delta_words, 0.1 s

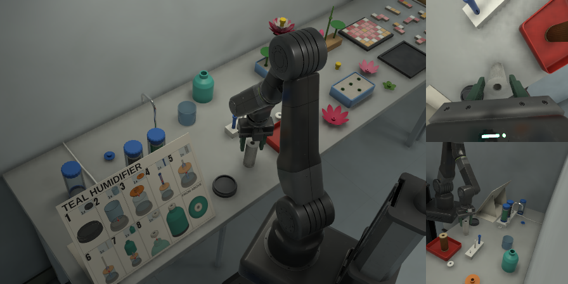R 200 1160 1001, 0 100 0, 99 0 13, 55. Base. Camera 1251, 4 75 66, 100 -6 0

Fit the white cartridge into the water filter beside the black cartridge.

R down 2 close 29
